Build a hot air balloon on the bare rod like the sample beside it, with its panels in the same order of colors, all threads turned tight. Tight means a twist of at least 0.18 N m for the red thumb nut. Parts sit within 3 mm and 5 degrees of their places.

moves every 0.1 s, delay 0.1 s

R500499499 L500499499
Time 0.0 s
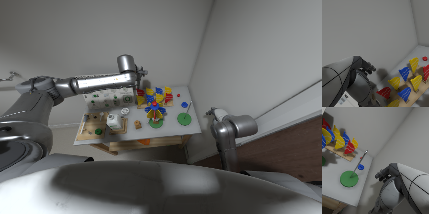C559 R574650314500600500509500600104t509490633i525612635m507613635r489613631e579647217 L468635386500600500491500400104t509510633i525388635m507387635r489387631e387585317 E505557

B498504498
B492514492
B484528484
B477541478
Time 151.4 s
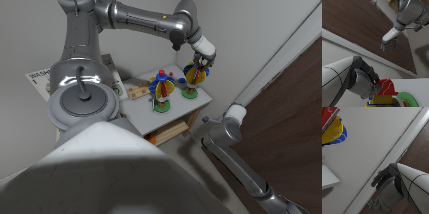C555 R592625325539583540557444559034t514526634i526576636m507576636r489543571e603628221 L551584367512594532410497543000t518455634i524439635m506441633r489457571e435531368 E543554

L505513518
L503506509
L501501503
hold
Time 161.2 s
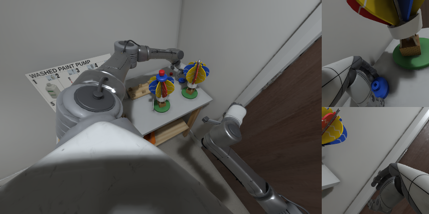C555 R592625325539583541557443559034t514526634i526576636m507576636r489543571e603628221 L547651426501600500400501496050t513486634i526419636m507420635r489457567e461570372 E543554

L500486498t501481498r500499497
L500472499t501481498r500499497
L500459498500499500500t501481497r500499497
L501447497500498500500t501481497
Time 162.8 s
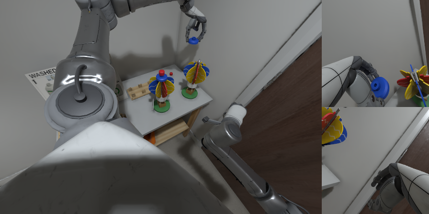C555 R592624325539582541557443559034t514526634i526576636m507576636r489543571e603628221 L550569415501600501403501477050t513486634i526420635m507420635r489453560e447529370 E543554

L514492450500497500500t500481498e497492497
L513500452t500481498
L510503462499498500500t500481497
L506513476499498500500t500481497
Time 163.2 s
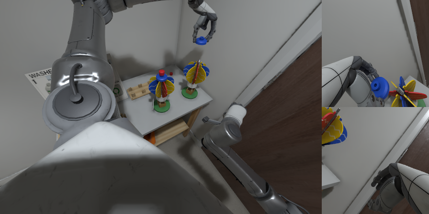C555 R592624325539583540557444559034t514526634i526576636m507576636r489543571e603628221 L555564397501600501404501473050t513486634i526420635m507420635r489453560e445525369 E543554

L504527487t500481497
L501535494500499500500t500481498
L500531497t500481498
L500520498t500481498
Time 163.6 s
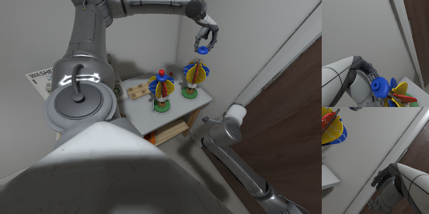C555 R592624325539583540557444559034t514526634i526576636m507576636r489543571e603628221 L557574391500600501404500470050t513486634i526420635m507420635r489453560e445528369 E543554

Lt500481498
L500501498t500481497
Lt500481497
Lt500481497
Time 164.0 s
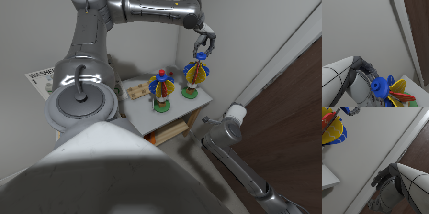C555 R592624325539583541557443559034t514526634i526576636m507576636r489543571e603628221 L557579390501600501405501470050t513486634i526420635m507420635r489453560e444530370 E543554

L500500499t500481498
L500502499500500499500t500481498
L500504500t500481498
L500504500501500499500t500481498
L500504499t500481497
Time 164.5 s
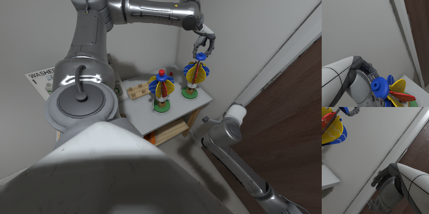C555 R592624325539583540557444559034t514526634i526576636m507576636r489543571e603628221 L557581391501600500405501470050t513486634i526420635m507420635r489453560e444531370 E543554

L500504498t500481497
L500505498t500481497
L500505498t499481498
L500505498t499481498
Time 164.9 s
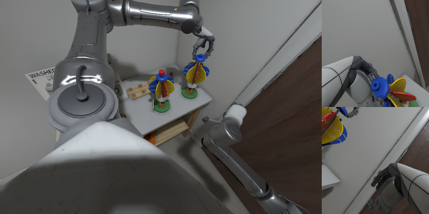C555 R592624325539583540557444559034t514526634i526576636m507576636r489543571e603628221 L557583391502600501405502470050t513486634i526420635m507420635r489453560e444532370 E543554

L500505498t499481498
L500505498t499481498
L500504498t499481497
L500504499t499481497
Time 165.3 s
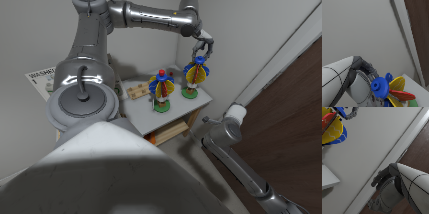C555 R592624325539583540557444559034t514526634i526576636m507576636r489543571e603628221 L557585391502600501405502470050t513486634i526420635m507420635r489453560e444533370 E543554

L500505499t499481497
L500505499t499481498i500509499e503501501
L500505498t499481498e503501501
L500504498t499481498e503501501
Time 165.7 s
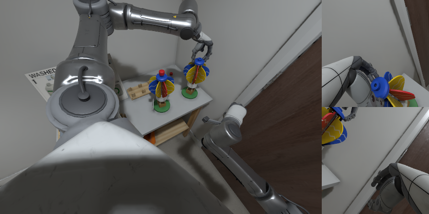C555 R592624325539583540557444559034t514526634i526576636m507576636r489543571e603628221 L557588391502600501405502470050t513486634i526420635m507420635r489453560e444534370 E543554

L500505498t499481497
L500505499t499481497
L500504498t499481497
Lt499481497
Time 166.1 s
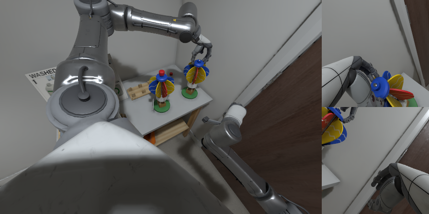C555 R592625325539583541557443559034t514526634i526576636m507576636r489543571e603628221 L557590391502600501405502470050t513486634i527419636m507420635r489453560e444535370 E543554

Lt499481498
Lt499481498
L500499499t499481498
Lt499490499i499505499m500504499
L500498499t500500499i500500501m500501500
